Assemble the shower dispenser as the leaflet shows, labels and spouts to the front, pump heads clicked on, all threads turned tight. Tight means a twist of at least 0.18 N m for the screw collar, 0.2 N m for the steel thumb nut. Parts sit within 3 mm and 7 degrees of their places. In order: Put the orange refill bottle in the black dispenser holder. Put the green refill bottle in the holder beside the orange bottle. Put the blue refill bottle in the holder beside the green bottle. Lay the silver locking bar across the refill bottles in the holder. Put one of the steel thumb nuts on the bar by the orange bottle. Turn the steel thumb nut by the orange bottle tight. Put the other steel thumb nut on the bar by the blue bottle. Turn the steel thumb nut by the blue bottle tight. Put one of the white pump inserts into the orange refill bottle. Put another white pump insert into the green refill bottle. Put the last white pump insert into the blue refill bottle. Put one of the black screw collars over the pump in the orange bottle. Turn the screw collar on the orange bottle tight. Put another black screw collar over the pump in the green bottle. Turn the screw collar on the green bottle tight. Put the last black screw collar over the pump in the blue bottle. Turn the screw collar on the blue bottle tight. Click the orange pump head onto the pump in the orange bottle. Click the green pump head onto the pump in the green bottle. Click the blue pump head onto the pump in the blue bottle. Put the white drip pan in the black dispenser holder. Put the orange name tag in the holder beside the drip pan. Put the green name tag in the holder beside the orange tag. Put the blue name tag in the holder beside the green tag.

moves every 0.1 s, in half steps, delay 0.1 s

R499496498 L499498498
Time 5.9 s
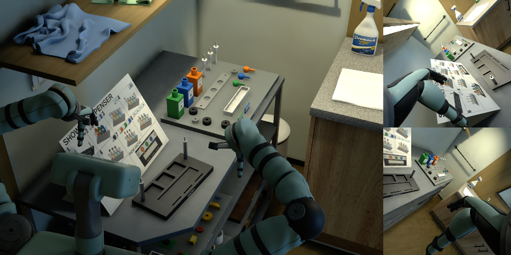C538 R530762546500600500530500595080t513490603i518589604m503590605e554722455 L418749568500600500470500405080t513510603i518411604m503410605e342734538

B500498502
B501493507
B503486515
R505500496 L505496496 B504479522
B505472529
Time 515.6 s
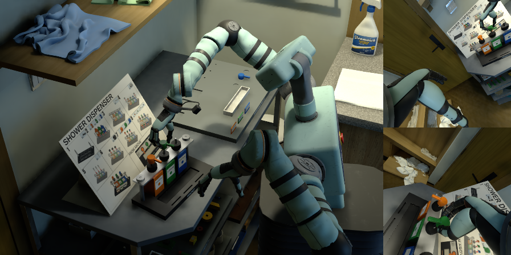C538 R470787601505600497417503445019t512524604i520555605m505557605e526729677 L513753507500600500599500485080t513510603i518411604m503410605e576756464

R504510502500498500500t503525490i498489497m500486495
Ri498489496m500485494
Rt503526490i498488496
R501498502t503526489
Rt503527488
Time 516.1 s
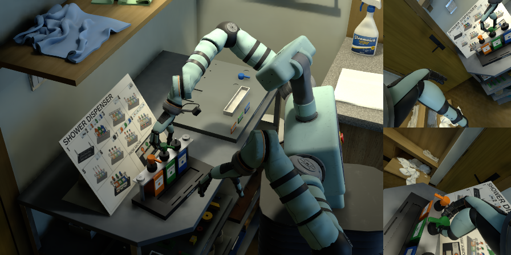C538 R470789600506600496418502443019t512524604i520555605m505557605e525730678 L513753507500600500599500485080t513510603i518411604m503410605e576756464

Rt504528488i498487496m499484493
R504498502500502500500t504528487i498487495
R501498502500508500500t504529487m499483493
R501500502500512500500i498486495
R501500502500514500500t504530486m500483492
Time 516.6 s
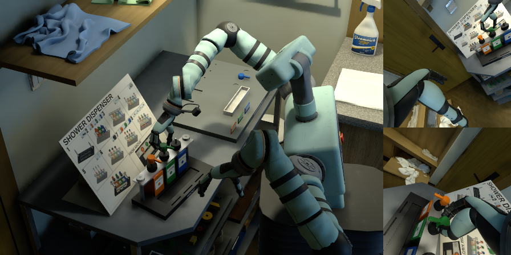C538 R470789600506600496415503447018t512525604i519555605m504557605e525729677 L513753507500600500599500485080t513510603i518411604m503410605e576756464

R501504502500514500500i498485495
R501510502t504531485m501483492
R501514502
R501520504
R501524504
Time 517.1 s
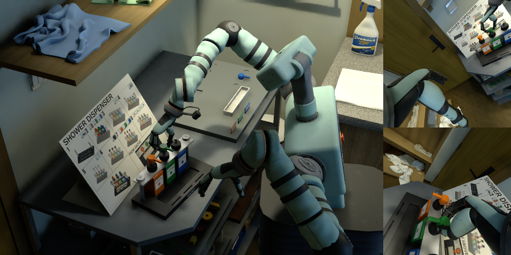C538 R470791600505600495412502453018t513524604i519554605m506556604e525728675 L513752507500600500599500485080t513510603i518411604m503410605e576756464

R500524503
Rt504532485m498484494
hold
hold
R501510504
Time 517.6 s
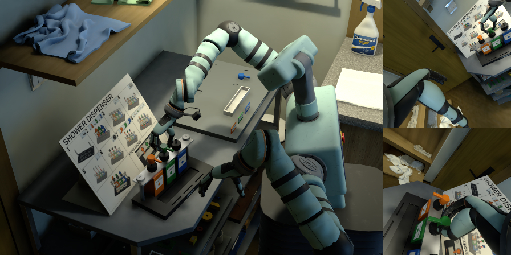C538 R470791600504600495412502453018t513524604i519554604m504556603e525729675 L513752507500600500599500485080t513510603i518411604m503410605e575756464

R499498506
R499494506
R503492503
R504490502
R503490503
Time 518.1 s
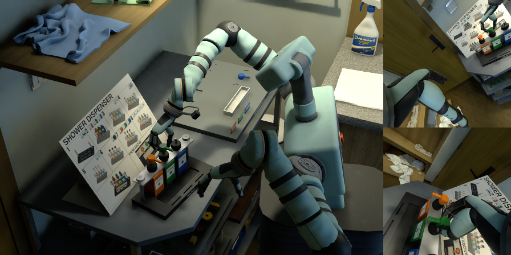C538 R469790600506600496412503453018t513524604i519554605m504556604e525728675 L512753507500600500599500485080t513510603i518411604m503410605e575756464

R503488503
hold
hold
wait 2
R503492503
hold
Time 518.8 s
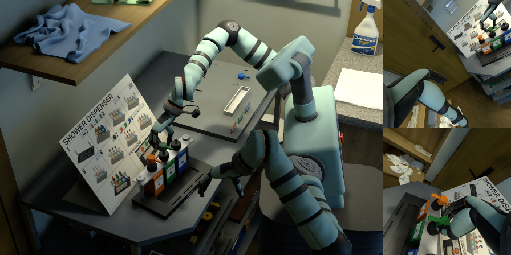C538 R470789600505600495412502453018t513525604i519555605m504556605e526728676 L513752507500600500599500485080t513510603i518411604m503410605e576756464

hold
hold
R503498500
hold
hold
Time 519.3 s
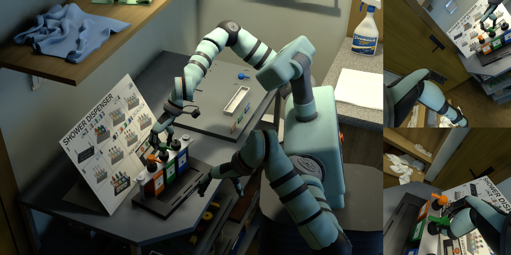C538 R469789600506600496412503453018t513525604i519555605m504556605e526728675 L513753507500600500599500485080t513510603i518411604m503410605e576756464

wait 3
R503496503
hold
Rt503531485m501483492
hold
hold
R503500500500498500500
R503502500500494500500t502525490i499489496m499486494
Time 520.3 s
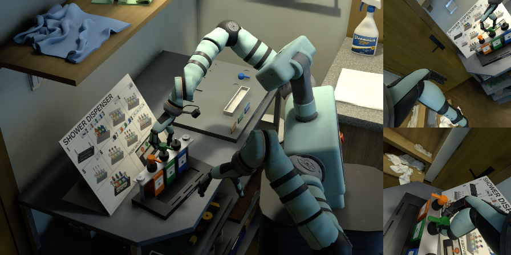C538 R470789600506600496412503453018t513524604i519554605m506556605e525728675 L513753507500600500599500485080t513510603i518411604m503410605e576756464

R503502503500494500500t501522492i499491497m499488495
R503502503498496501500
R503508503
R501514502500498500500e495504494
R501520502t502526489i499489496m499486494
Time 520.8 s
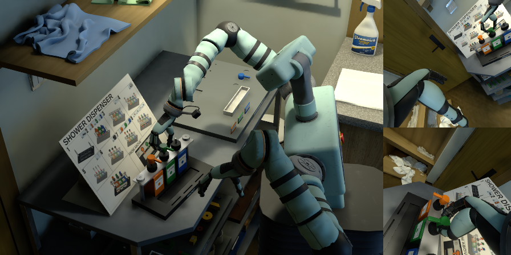C538 R470791600505600495414502449019t513524604i519554605m506556604e525729676 L513752507500600500599500485080t513510603i518411604m503410605e576756464

R503524503t503529487i499488496m499485494
R501524504t504532484i498486495
Rt504532485
hold
Ri498487495
R500518503
R501510504
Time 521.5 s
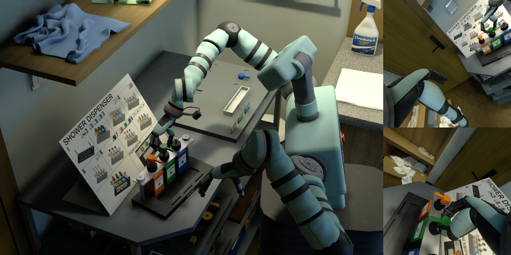C538 R470791600505600495414501449018t513524604i520553604m506556603e525729676 L513753507500600500599500485080t513510603i518411604m503410605e575756464

R501500504
R500496503
R503494503
R504492502
R504490502t503529487i498488496m499486495
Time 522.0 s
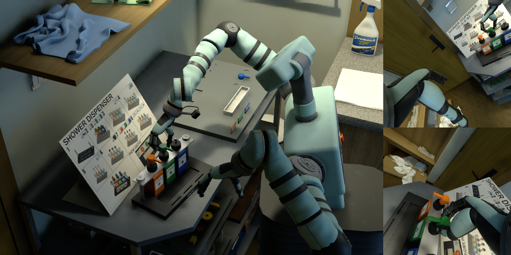C538 R469791600506600496414502449018t514524604i520554604m506556604e525729676 L512753507500600500599500485080t513510603i518411604m503410605e575756464

R504490502t502524491i498491497m499488496
R504488502t502527489i498489496m499486495
Rt503530486i498486495m499484493
Rt502524491i498490497m499487495
R501502502t501522492m499488496
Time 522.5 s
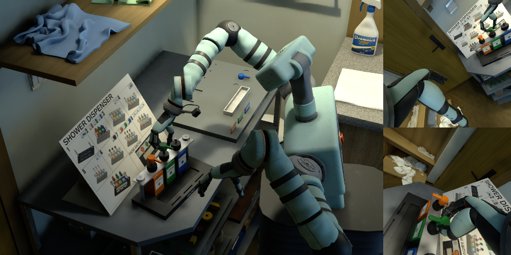C538 R470789600505600496414502449018t514525604i520554605m505557605e526728676 L513752507500600500599500485080t513510603i518411604m503410605e576756464

hold
Ri499490497
hold
hold
hold
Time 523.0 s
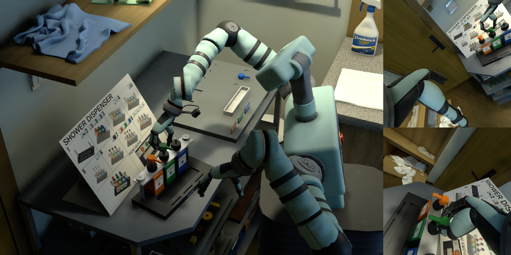C538 R470790600506600496414503449019t514524604i520555605m504557605e525728676 L513752507500600500599500485080t513510603i518411604m503410605e576756464

hold
R503500503
hold
hold
R501494502
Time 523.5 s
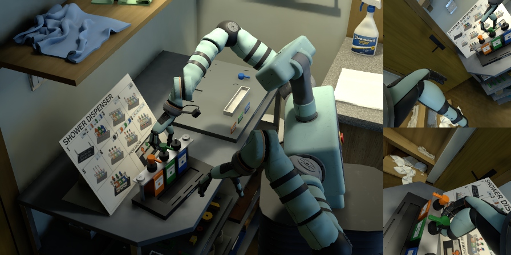C538 R470790600506600496414502449019t514524604i520555605m504557605e525728676 L513753507500600500599500485080t513510603i518411604m503410605e576756464

R501492502
hold
Rt500521492m500487495
R504496502
hold
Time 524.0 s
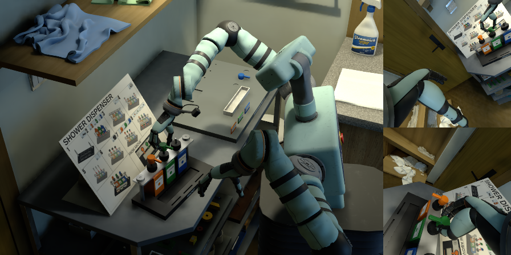C538 R470789600506600496414503449019t513524604i520555605m504557605e526728676 L513753507500600500599500485080t513510603i518411604m503410605e576756464

hold
R501502502500496500500t501522491m500487494
R501508502500492500500
R504512502t501524491i498489496m500486494
R504514502
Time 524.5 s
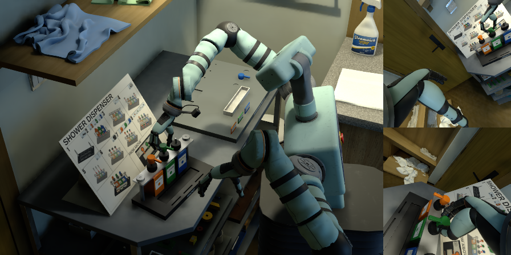C538 R470791600506600496416502446018t513524604i520554605m504556604e525730677 L513753507500600500599500485080t513510603i518411604m503410605e576756464

R503518503t502528488i498487495m500485493
R501524504t502531486i498486495m500484493
hold
R501520504t504532485m500485495
hold
hold
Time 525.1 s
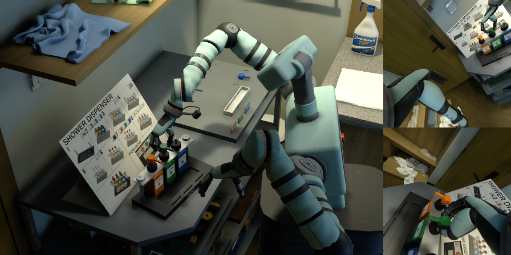C538 R470791600505600495416502446017t514524604i520553604m504556603e524730677 L513752507500600500599500485080t513510603i518411604m503410605e575756464

R501510504
R501500504
R501498504
R503496503
R504494502
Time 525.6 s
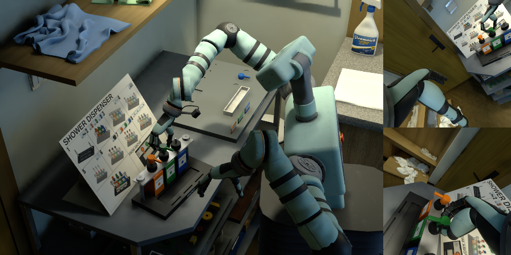C538 R469791600506600496416502446018t514524604i520554604m504556604e525730677 L512753507500600500599500485080t513510603i518411604m503410605e575756464

R504492502
R504492502
R504490502
hold
hold
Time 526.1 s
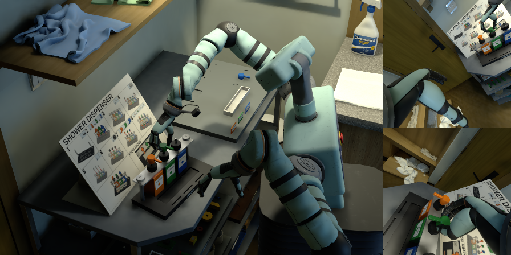C538 R470790600506600496416502446018t514525604i521554605m504557605e525730677 L513752507500600500599500485080t513510603i518411604m503410605e576756464

R501500502
hold
R501500502
hold
hold
R504496502t503531485m500483493
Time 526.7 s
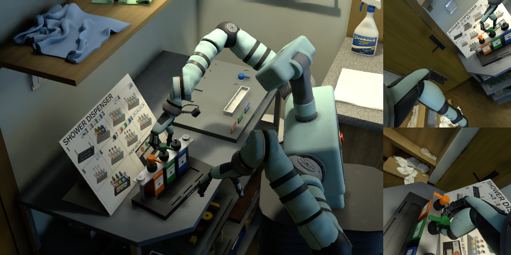C538 R470790600506600496416503446018t514525604i521554605m504557605e525730677 L513753507500600500599500485080t513510603i518411604m503410605e576756464

R503492500
hold
hold
R503498503
hold
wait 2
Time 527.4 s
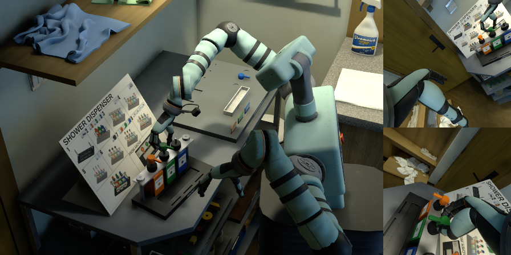C538 R470789600506600496416503446018t514525604i521554605m505556605e525730677 L513753507500600500599500485080t513510603i518411604m503410605e576756464

R503502500500502500500
R503506500500504500500
R503510503
R503514503
R503520503
R501524504
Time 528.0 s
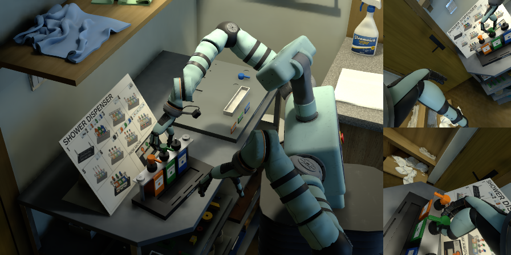C538 R470791600505600496415502448018t514525604i521554605m505556604e525730677 L513752507500600500599500485080t513510603i518411604m503410605e576756464

R500524503
hold
hold
R501510504
R501500504
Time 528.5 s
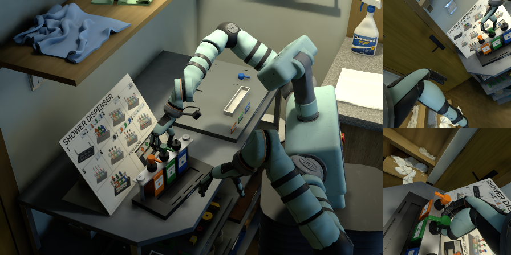C538 R470791600505600495415501448017t514524604i520553604m505556604e524730677 L513752507500600500599500485080t513510603i518411604m503410605e575756464

R501498504
R503494503
R504492502
R504492502
R504492502
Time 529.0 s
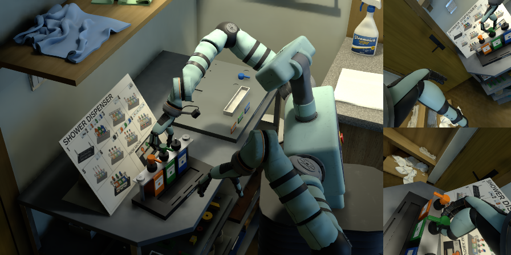C538 R469791600506600496415503448018t514524604i520554605m505556604e525730677 L513753507500600500599500485080t513510603i518411604m503410605e575756464

R504490502
hold
hold
R504492502
Re501496494
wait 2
R503494503
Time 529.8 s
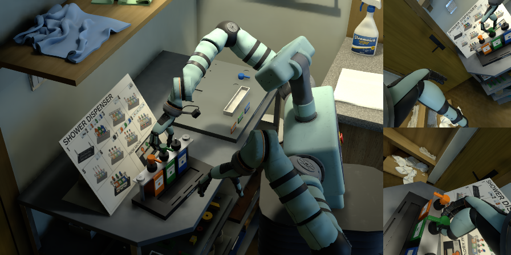C538 R469791600506600496415503448018t514525604i521554605m505556605e525729676 L513753507500600500599500485080t513510603i518411604m503410605e575756464

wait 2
R504496502
R504498502t502524490i498489496m500487495
Rt500509498i499496499m500496499
Rt500499500i500501500m500501500
Rt500499500i500501500
R501500502t500499500i500502500m500502500
Rt500499500i500502500m500502500
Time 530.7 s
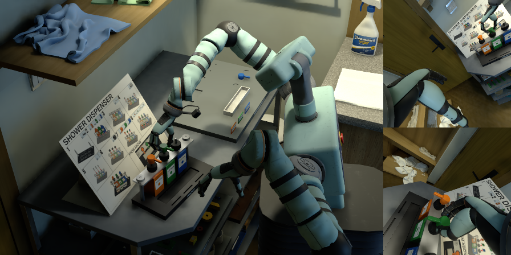C538 R470791600506600496415503448022t514522604i521556605m504558605e525729676 L513753507500600500599500485080t513510603i518411604m503410605e575756464

Rt500497499i500504500m500504500
Ri500503500m500503500
R504496502i500501500m500501500
Rt500498500m500498500
Rt500499501i499500500m500499500
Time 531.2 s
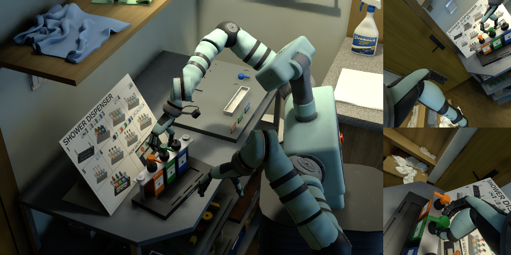C538 R470791600506600496415503448029t514519603i521559605m504561605e525729676 L513753507500600500599500485080t513510603i518411604m503410605e575756464

Rt499499501i499501500m501500500
hold
R501494502
R503480503
R504464505t500498500i500503500m500502500
R510464515
R517474530
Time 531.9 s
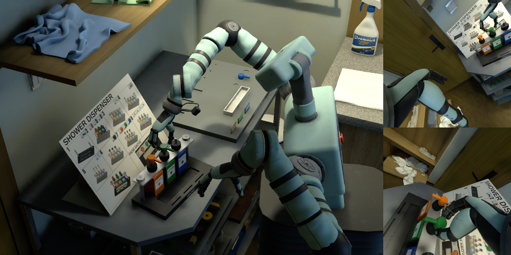C538 R470786601506600496415503448032t513517604i520561605m505562605e527727678 L513753507500600500599500485080t513510603i518411604m503410605e575756464

R529484554
R538494575501500502500
R545504590
R549512597e558512579
R550516599e564516577
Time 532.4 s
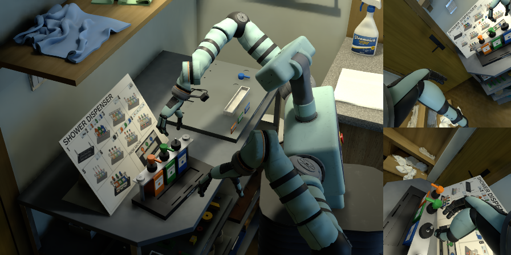C538 R479785619504600496415502448034t513516604i520563605m505563605e539728697 L513753507500600500599500485080t513510603i518411604m503410605e575756464

R550516596502498499500
R550516596503498500500
R550518599
R550518599
R550518599502498499500
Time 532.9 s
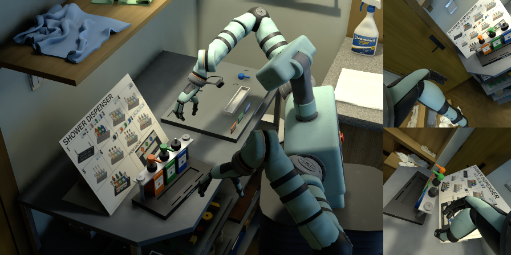C538 R492790646503600497415501447034t513516604i520563605m505563605e561737716 L513753507500600500599500485080t513510603i518411604m503410605e576756464

R550518599
R549518597
R549518597503500500500
R549518597
R549518597
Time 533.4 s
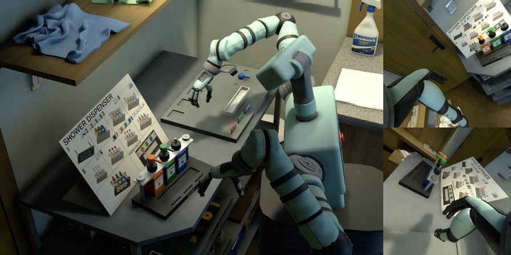C538 R503795670502600497416500446034t513516604i520563605m505563605e583746724 L513752508500600500599500485080t513510603i518411604m503410605e576756464

R550518599502498499500e582538499
R550516599
R549516597503498500500
R549518597
R549518597e549530488
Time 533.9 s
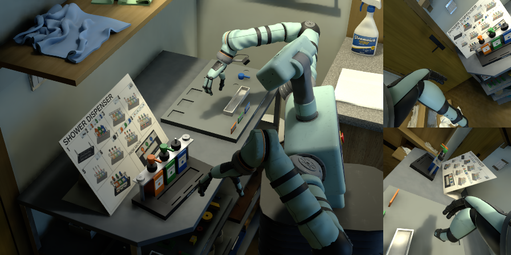C538 R517801699501600498416500445034t513516604i520563605m505563605e609758723 L513752508500600500599500485080t513510603i518411604m503410605e575756464

R549518597
R549518597503500500500
R550516599
R552516597
R550518596503498500500e504514499
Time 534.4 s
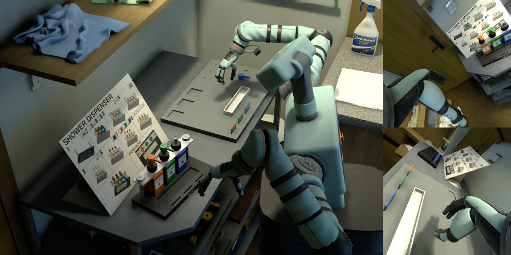C538 R530806726500600499417500445034t513516604i520563605m505563605e617763720 L513752508500600500599500485080t513510603i518411604m503410605e575756464

R549518597e497512503
R548516596e491506505
R545516590
R539514572
R529512551
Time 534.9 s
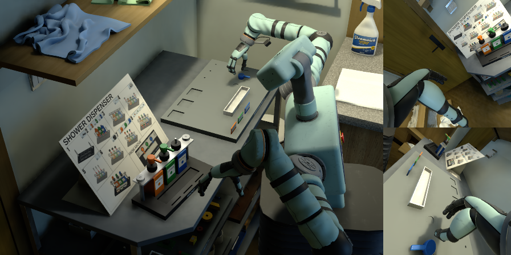C538 R542811751500600499417499444034t513516604i520563605m505563605e615764721 L513752508500600500599500485080t513510603i518411604m503410605e575756464

R516518529
R506522511
R503514503
hold
hold
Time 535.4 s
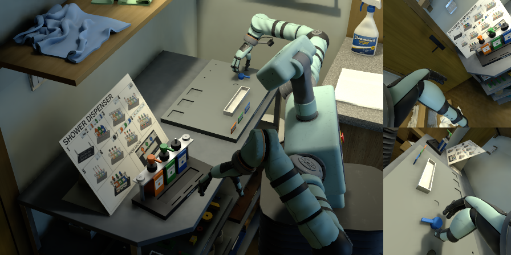C538 R545816757500600499417500444034t513516604i520563605m505563605e613765722 L513752508500600500599500485080t513510603i518411604m503410605e575756464

hold
hold
hold
R501496494
hold
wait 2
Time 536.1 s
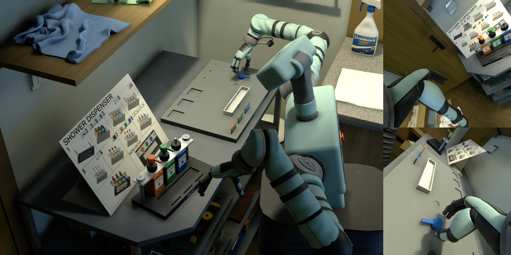C538 R545816757500600500417500444034t513516604i520563605m505563605e613765722 L513752508500600500599500485080t513510603i518411604m503410605e575756464

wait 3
R502508496
R501522492501498502500t500503500i500498500m500498500
R501526494t500509500i500493500m500492500
R503522497t500512500i500489500m500489500
R502510499i500489500m500490500
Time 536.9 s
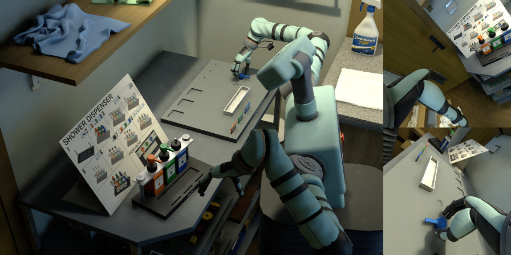C538 R545821756500600500418500443025t513521604i520559605m505558605e614766722 L513752508500600500599500485080t513510603i518411604m503410605e575756464

Rt501508498i500499500m500498499
Rt502522491i499494497m499493495
Rt504533484i498488495m499487493
R502498499i498486495m499485493
R499482496t503532485i497483494m500483493
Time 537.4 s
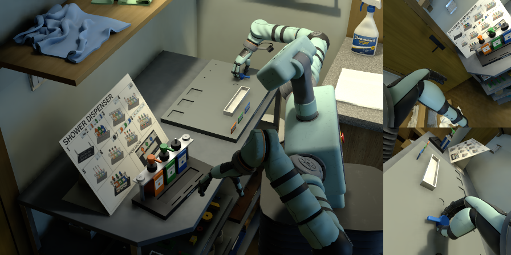C538 R545822756500600500418500443018t513525604i520556605m505557604e613766722 L513752508500600500599500485080t513510603i518411604m503410605e575756464

R497468490t503531485m500482493
R490466475t503528488i498485495m500484494e512504495
R484470459498502501500t502522491i498488496m499487495e515502493
R473472436498504501500e516496492
R464474418t502524490m500486494e516498492
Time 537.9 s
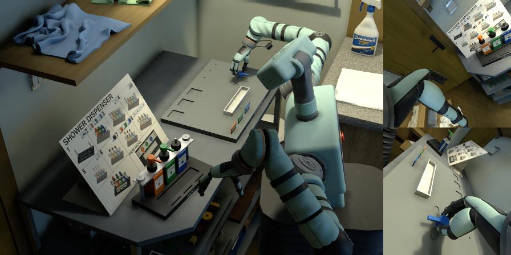C538 R542816751499600500417500444019t513525604i520556605m505557605e616766721 L513752508500600500599500485080t513510603i518411604m503410605e576756464

R457472411500502500500t502527488i498486495m500485493e509492495
R458474408500504500500t503530486i498484495m500483493e502490499
R458474408498504501500t503532485i498483494m500483492e500492500
R458472408e493488504
R458474408498502501500e481484508
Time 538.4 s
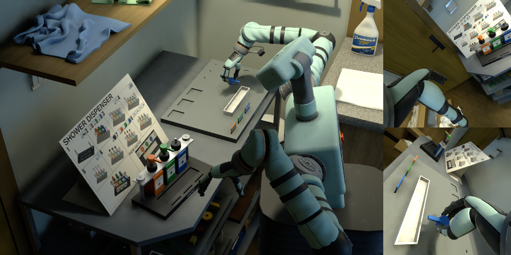C538 R530809724500600501415500447018t513525604i520556605m505556605e618763720 L513752508500600500599500485080t513510603i518411604m503410605e575756464

R456474406498504501500e475482510
R456472406498504501500e466478512
R458474408e457474514
R456474406498502501500e449476516
R456472406498504501500
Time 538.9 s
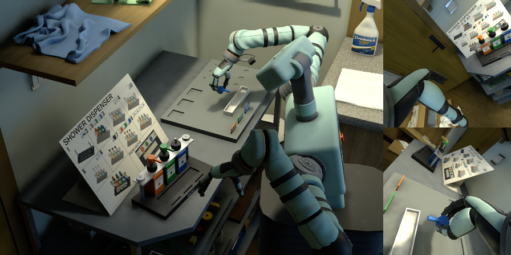C538 R518802699500600501414501449018t513525604i521556605m506556605e607757723 L513752508500600500599500485080t513510603i518411604m503410605e575756464

R459472407498504501500
R459474407
R456474406498502501500
R456472406498504501500
R458472408498504501500
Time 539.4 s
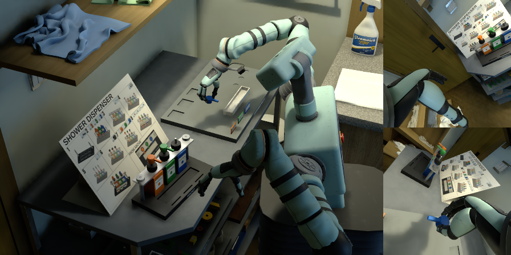C538 R506796673500600501412501452018t513525604i521556605m506556605e585747724 L513752508500600500599500485080t513510603i518411604m503410605e575756464

R458472408498504501500e400460479
R458472408e401454468
R458472408500502503500
R456474406498504501500
R455474408498504501500
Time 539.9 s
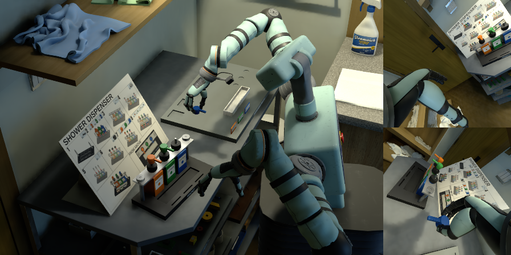C538 R494789648500600501411501455018t513525604i521556605m506556605e558736715 L513752507500600500599500485080t513510603i518411604m503410605e576756464

R456472409500504503500
R458472408
R460474411498502501500e433468425
R462478420498502501500e445472426
R472482438
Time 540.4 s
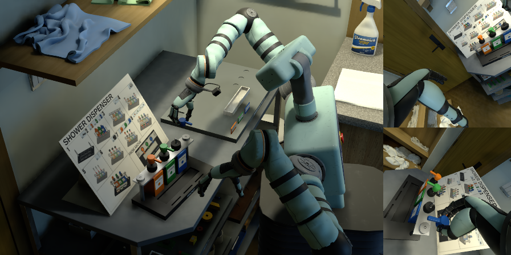C538 R483783623501600501409501458018t513525604i521556605m506556605e539727695 L513753507500600500599500485080t513510603i518411604m503410605e576756464

R480490457
R489506478
R498518494t502526489i497487495m499486494
R501514502t502522491i498488496m499487495
hold
